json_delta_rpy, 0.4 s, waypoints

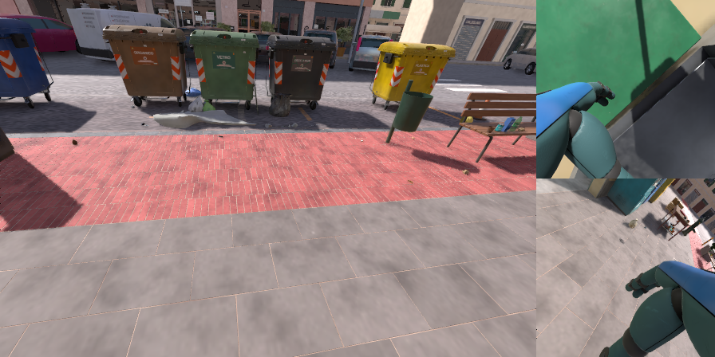R 527 -224 1266, 0 0 -100, 100 0 0, 96, tips 15 -12 123, 21 106 124, 4 106 125. L 137 589 1009, 0 42 -91, 0 -91 -42, 96, tips 15 36 107, 21 -130 107, 4 -130 108. Base. Camera 2285 -1346 1512, -17 -81 -56, -98 17 5

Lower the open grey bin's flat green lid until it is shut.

{"right": {"position": {"x": 0.0, "y": 0.1, "z": 0.0}}, "left": {"position": {"x": -1.0, "y": 20.6, "z": 42.1}, "rotation": {"roll": -1.7, "pitch": 0.0, "yaw": 0.0}, "thumb": {"thumb_x": -0.1, "thumb_y": -14.3, "thumb_z": 11.1}, "index": {"index_x": -0.1, "index_y": 22.2, "index_z": 16.1}, "middle": {"middle_x": 0.0, "middle_y": 20.0, "middle_z": 15.6}}, "base": {"forward": 0.0, "left": 0.2, "turn_left": 0.0}}
